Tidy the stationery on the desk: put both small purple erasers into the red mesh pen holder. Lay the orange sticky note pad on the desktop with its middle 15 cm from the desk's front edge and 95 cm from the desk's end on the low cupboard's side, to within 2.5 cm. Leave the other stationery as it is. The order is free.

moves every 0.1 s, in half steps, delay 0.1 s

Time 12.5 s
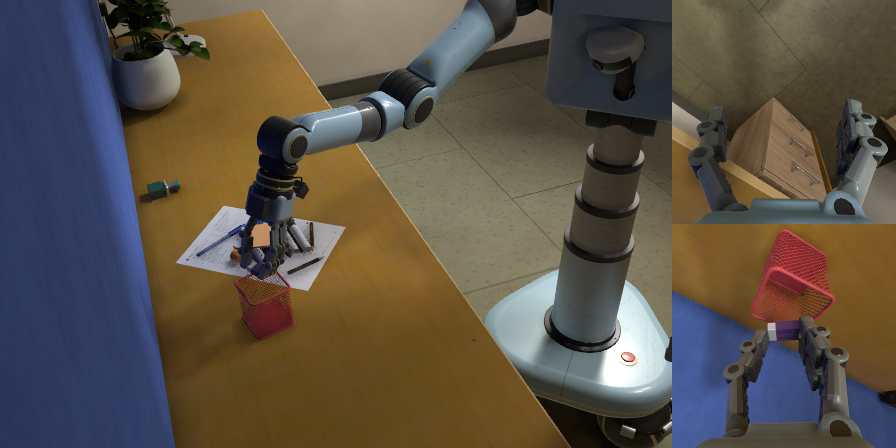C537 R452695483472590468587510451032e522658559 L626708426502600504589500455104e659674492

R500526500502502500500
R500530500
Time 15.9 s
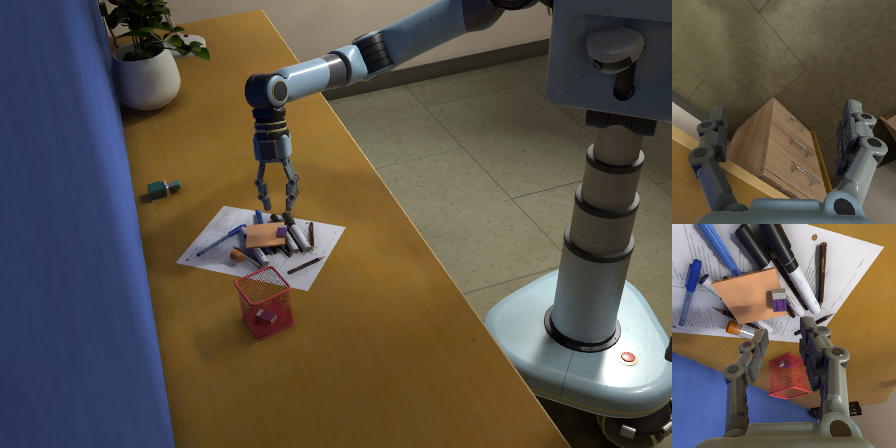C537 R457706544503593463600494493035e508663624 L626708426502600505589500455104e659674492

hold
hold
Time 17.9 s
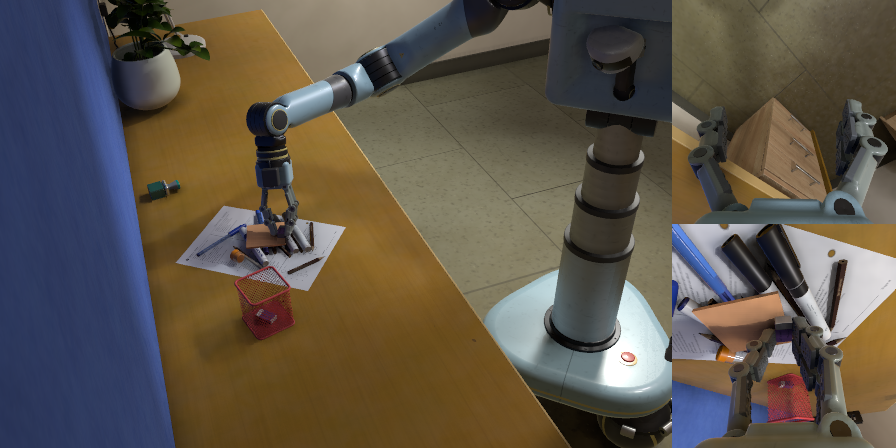C537 R456720541504593463600494494017e512671618 L626708426502600504589500455104e659674492

hold
hold
R500490498500502500500
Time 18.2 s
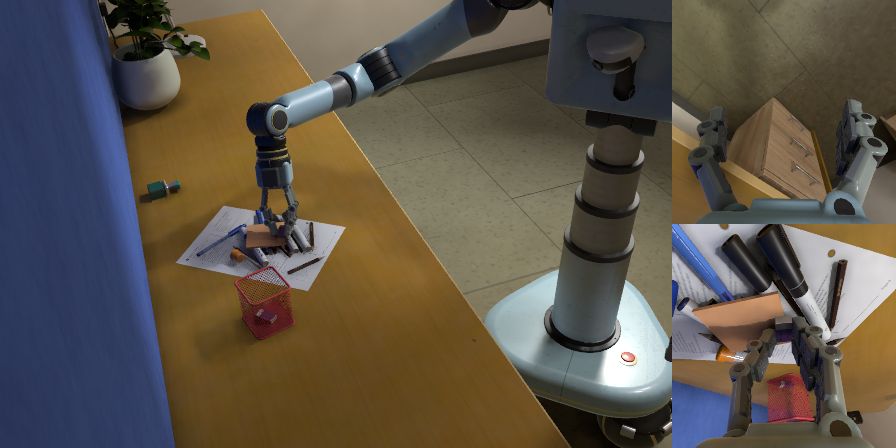C537 R456720541504593463600494494017e512671618 L626708426502600504589500455104e659674492

R498476496500504500500
R499456488500510502500
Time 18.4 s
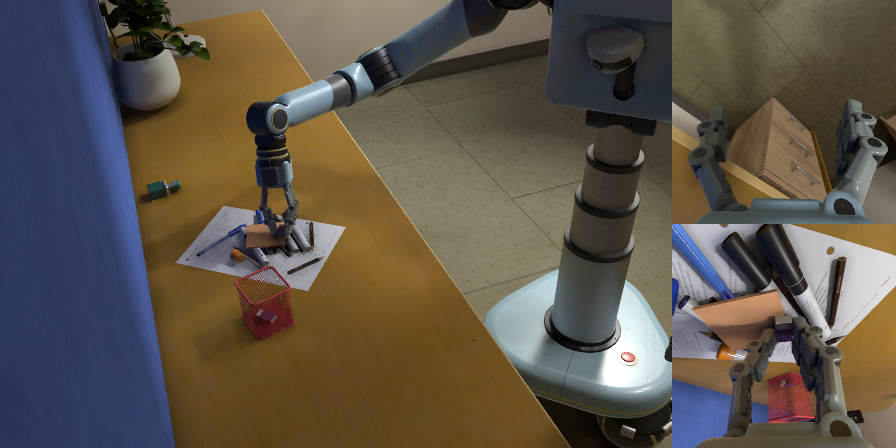C537 R456718540503593463600494492017e511671618 L626708426502600504589500455104e659674492

R497440478500516502500
R497432460498522504500
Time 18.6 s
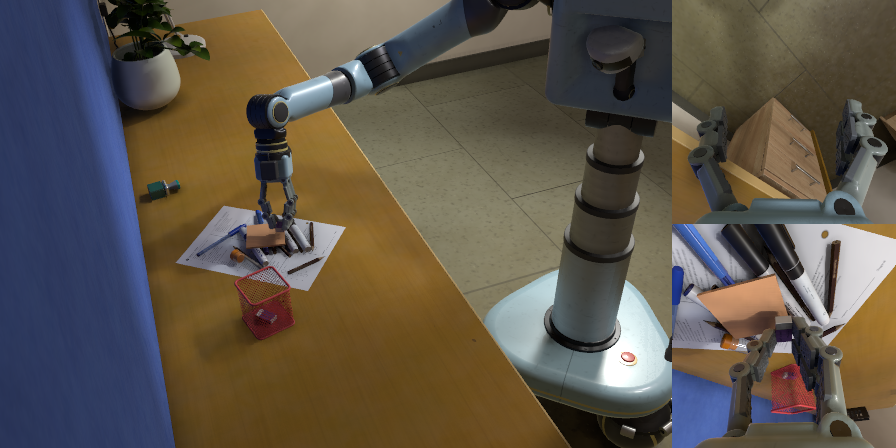C537 R456713539501593463599494488017e511670618 L626708426502600504589500455104e659674492

R494434439498526504500
R494452415498530504500
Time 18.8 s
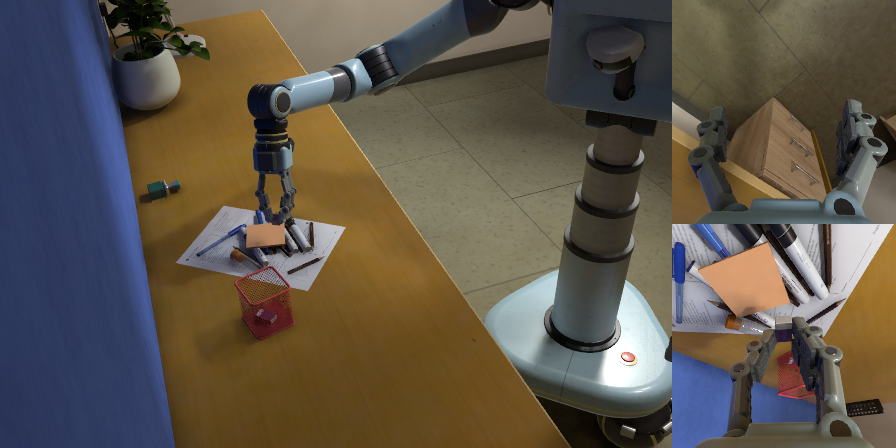C537 R455704532495592462597496477017e510669611 L626708426502600504589500455104e659674492

R495472399498534506500
R495484391498534506500
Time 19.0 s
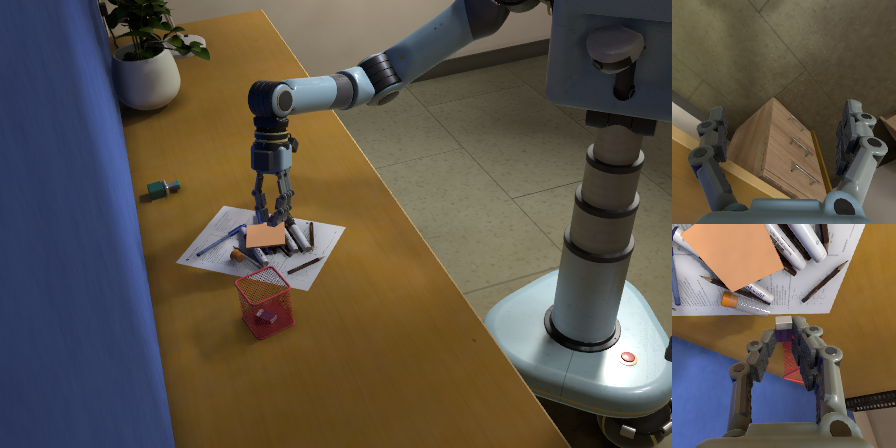C537 R455701521490592462594496465017e512671599 L626708426502600504589500455104e659674492

R495484389500534506500
R497486396499532508500
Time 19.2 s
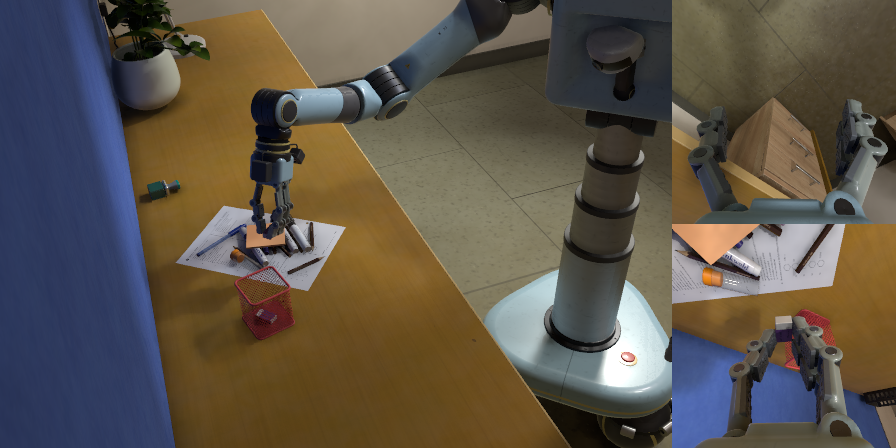C537 R454699509484592464589497454017e515671586 L626708426502600504589500455104e659674492

R499488402499530508500
R498490416500526506500
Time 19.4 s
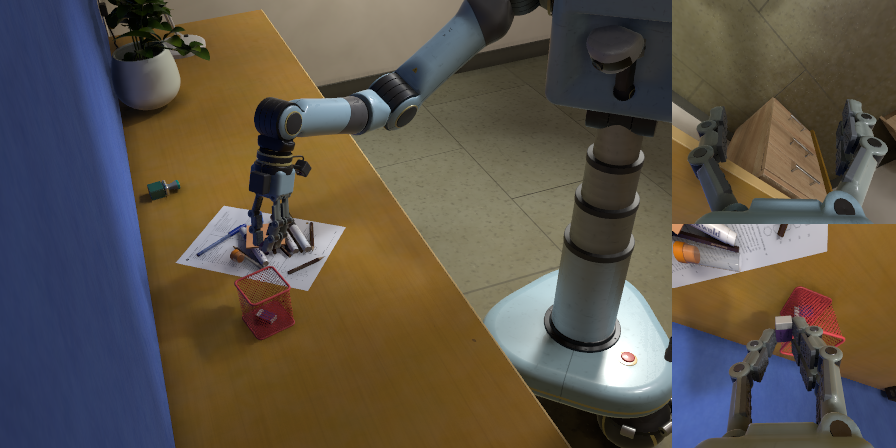C537 R454698499478591466583499444017e519669574 L626708426502600504589500455104e659674492

R497490428500522506500
R498492444500518506500
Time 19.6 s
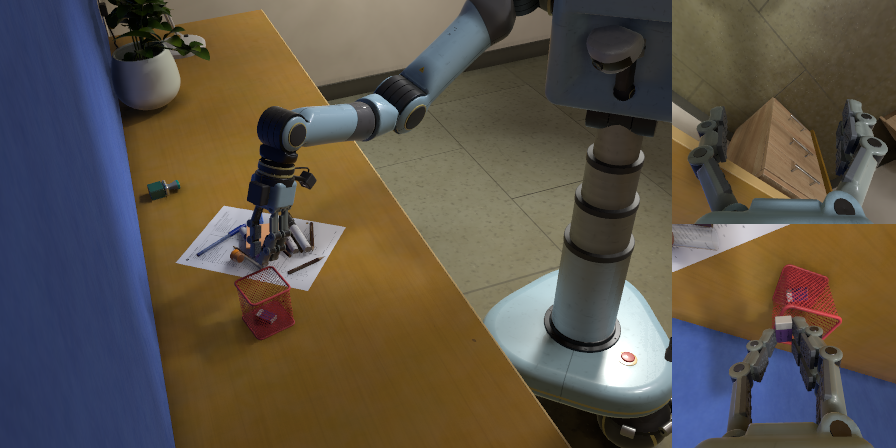C537 R453697492475591468579500439017e520667569 L626708426502600504589500455104e659674492

R501494458500512504500
R500496472500508502500
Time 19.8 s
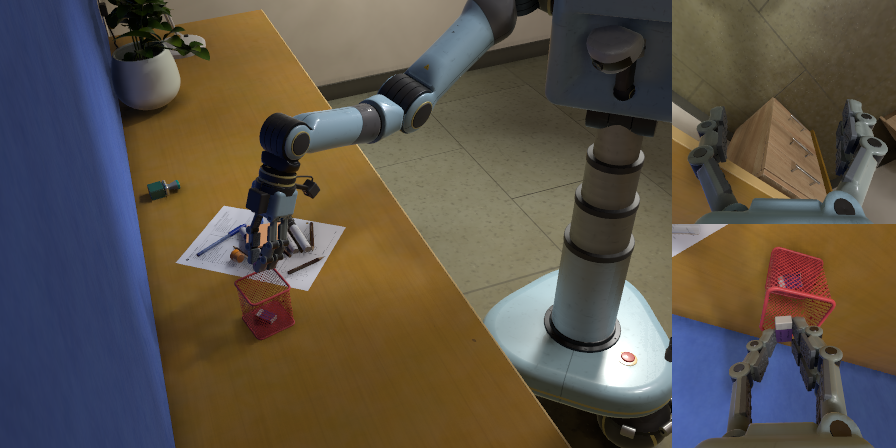C537 R453696486471591470575502434017e522663562 L626708426502600504589500455104e659674492

R499498482500506502500
R501500492
